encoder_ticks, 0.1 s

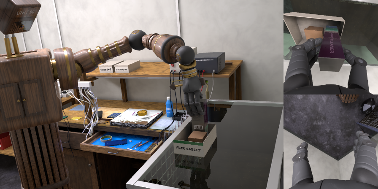R joints -2 147 115 -36 67 104, 434 -370 279, 0 0 -100, 0 100 0, 126, tips 0 -75 145, 23 74 147, 0 74 147, -23 74 147. L joints -14 107 79 -77 71 126, 481 702 134, 12 12 -98, -72 70 -1, 44, tips 0 31 145, 23 -30 146, 0 -30 147, -23 -30 147. Torso joints 831. Camera 1557 166 561, -93 26 -27, 30 95 -11
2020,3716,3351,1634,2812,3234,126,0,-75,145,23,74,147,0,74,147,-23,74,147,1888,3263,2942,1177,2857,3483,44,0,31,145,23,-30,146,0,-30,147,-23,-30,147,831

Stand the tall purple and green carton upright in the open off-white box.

2021,3714,3352,1632,2813,3235,126,0,-75,145,23,74,147,0,74,147,-23,74,147,1892,3259,2945,1171,2859,3486,29,0,23,143,23,-25,146,0,-25,146,-23,-24,146,831
